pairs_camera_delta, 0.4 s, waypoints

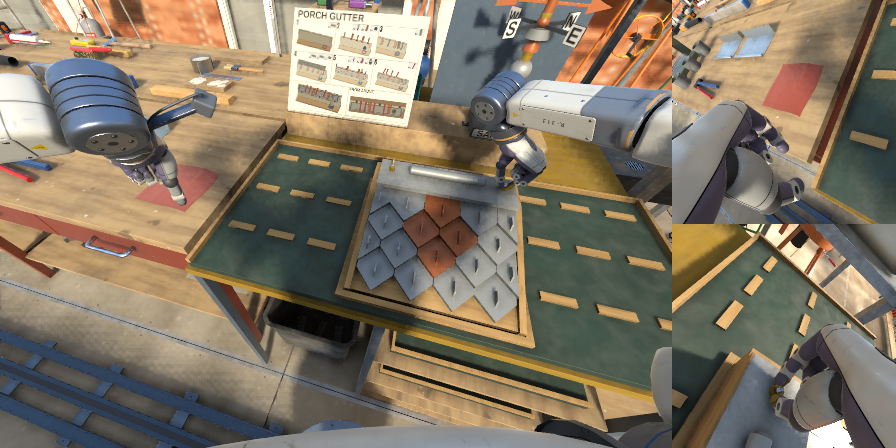R 406 -96 642, 0 65 76, 96 21 -18, 2, tips 9 34 123, 17 57 125, 6 45 63, -10 42 56, -22 42 51. L -285 -60 485, 0 65 76, 57 62 -54, 18, tips 15 -24 124, 15 -70 125, 6 -43 74, -10 -40 66, -22 -39 60. Base. Camera 558, 0 -65 -76

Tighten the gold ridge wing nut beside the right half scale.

R: position x=+0 y=+0 z=-2 rotation rx=+0.0 ry=+1.7 rz=+1.8 grip=-2 thumb thumb_x=+7 thumb_y=+7 thumb_z=-1 index index_x=+0 index_y=-7 index_z=-2 middle middle_x=+0 middle_y=+0 middle_z=+0 ring ring_x=+0 ring_y=+1 ring_z=-1 little little_x=+1 little_y=-1 little_z=+1 | L: position x=+0 y=+1 z=-2 rotation rx=+0.1 ry=+0.0 rz=+0.0 grip=-1 thumb thumb_x=+0 thumb_y=+0 thumb_z=+0 index index_x=+0 index_y=+0 index_z=+0 middle middle_x=+0 middle_y=+0 middle_z=+0 ring ring_x=+0 ring_y=+0 ring_z=+0 little little_x=+0 little_y=+0 little_z=+0 | base forward=+0 left=+0 turn_left=+0.0
